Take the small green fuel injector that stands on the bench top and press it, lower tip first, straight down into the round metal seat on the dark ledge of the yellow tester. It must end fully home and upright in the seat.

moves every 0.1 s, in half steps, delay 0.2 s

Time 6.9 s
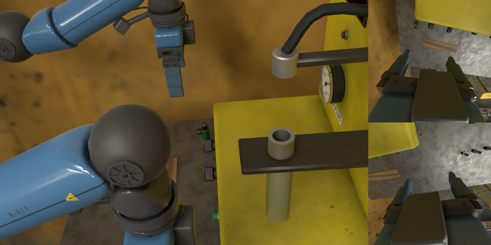C540 R477619321500600500498500400094e401584323 L480617429500600500498500400094e404583430

hold
L500506502500500496500
L500518506500498488493
L498534512501498480500
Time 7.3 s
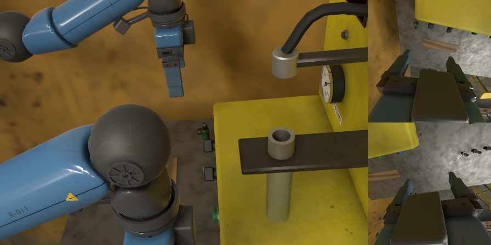C540 R477619321500600500498500400094e401584323 L480617429501600500498500400094e404583430

L499546518501498472488
L499554520501496468500
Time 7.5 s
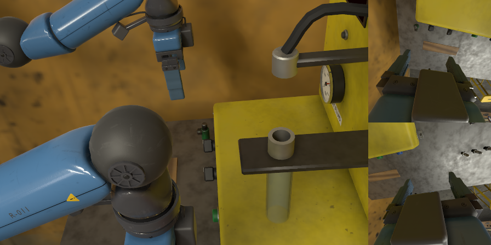C540 R478619321500600500498500400094e401584323 L480619430506600500499500400094e402586431

L499556520501496466487
R498498500 L499558520501496464500
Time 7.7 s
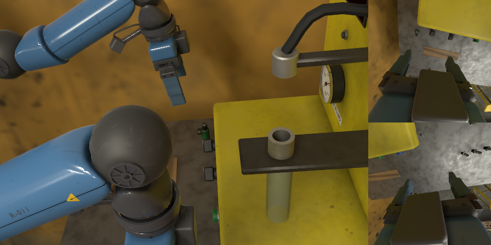C540 R478619321500600500498500400094e401584323 L480625432518598501500501400083e396593431

L499558522501496464495
L499556522503496464500
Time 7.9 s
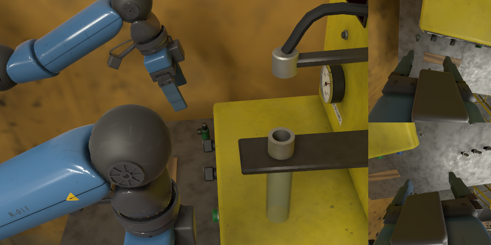C540 R477619321500600500498500400094e401584323 L480632434531595501501501400077e389600432

L499556520503498464495
L497554520501498464500
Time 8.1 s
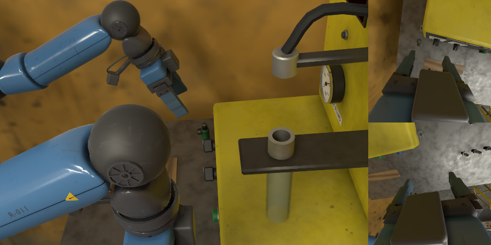C540 R477619321500600500498500400094e401584323 L480638436543590502503501400072e380607433

L497554522501496464495
L497554522501496464500
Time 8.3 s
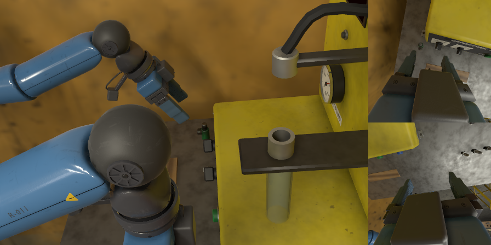C540 R477619321500600500498500400094e401584323 L480644438555583504504502400067e372612433

L497554520501496464496
L497552520501496464500
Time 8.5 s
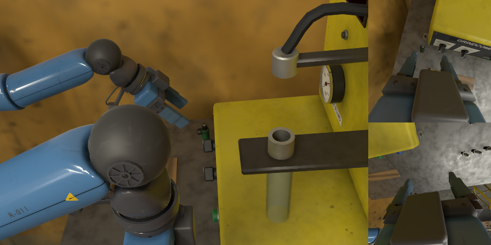C540 R477619321500600500498500400094e401584323 L480650441566575505506501400062e364616434

L497548520501496466500
L498540514501498474500
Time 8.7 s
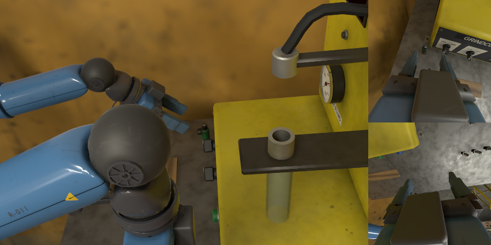C540 R477619321500600500498500400094e401584323 L480656443575566506508501400058e357618434

L498526510501498482500
L498512506500498490500
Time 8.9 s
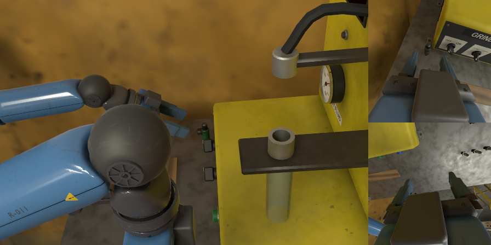C540 R477619321500600500498500400094e401584323 L479662445582556507509500400058e352620434

L498504502500500496497
L500502500
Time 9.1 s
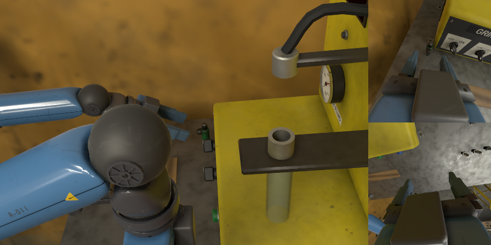C540 R477619321500600500498500400094e401584323 L479664446586551508510500400058e350620434

L500502500
hold
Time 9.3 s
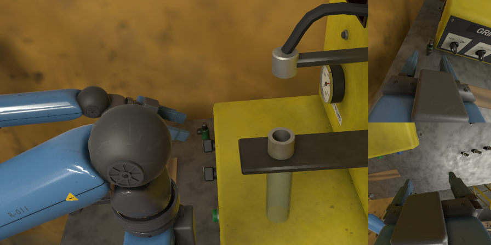C540 R477619321500600500498500400094e401584323 L479664446586550508509500400058e350620434

hold
hold
hold
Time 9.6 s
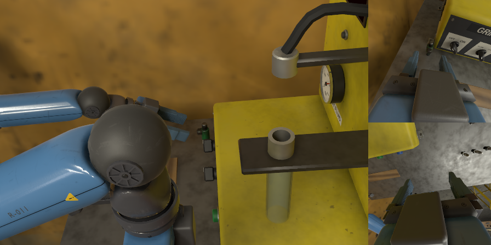C540 R477619321500600500498500400094e401584323 L479665446586550508509500400055e350620434

L510506502
L522512503
L532516503
